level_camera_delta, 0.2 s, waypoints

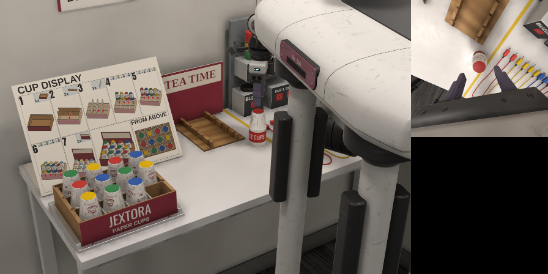R 146 713 1597, -1 100 0, 24 0 97, 64. Base. Camera 869, -1 47 88, 100 1 0

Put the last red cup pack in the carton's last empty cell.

R500516500500500500500 B500500500
